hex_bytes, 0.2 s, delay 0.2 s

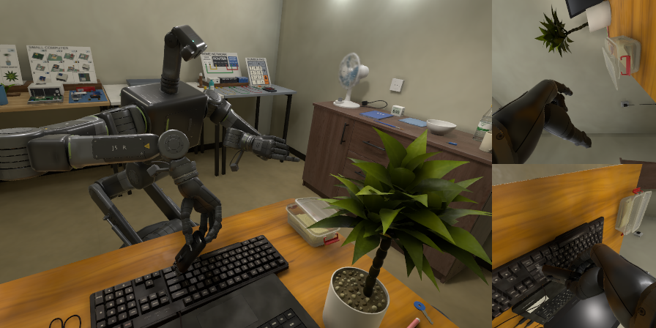R -92 429 475, 2 61 -80, 68 57 46, 12, tips 16 32 124, 22 59 125, 4 60 125, -13 59 120, -27 56 110. L 175 370 830, 97 24 4, -13 35 93, 66, tips 15 8 124, 16 -102 125, 6 -43 74, -10 -40 66, -21 -39 60. Base. Camera 535, 2 43 90, 100 -6 0

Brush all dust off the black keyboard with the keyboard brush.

9536188BC82D8107E7FFF800800800800800800800800800800800800800800800800800800800800800505800800800800800800800800800800800800800800800800800800
